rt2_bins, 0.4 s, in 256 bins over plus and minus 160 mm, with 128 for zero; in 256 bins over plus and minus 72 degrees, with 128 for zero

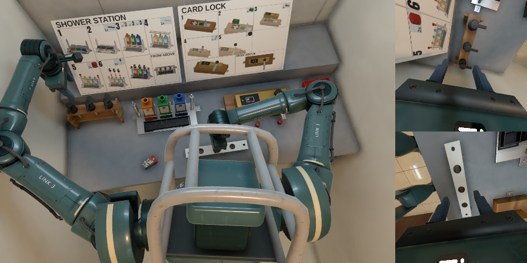R 325 -72 105, 0 1 -100, 100 5 0, 58. L 552 415 253, 1 -1 -100, -100 -1 -1, 58. Base. Camera 19 39 1089, 34 -5 -94, -14 -99 0

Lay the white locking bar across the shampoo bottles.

0 127 127 123 128 128 126 121 128 128 128 128 128 128 121 128 128 128
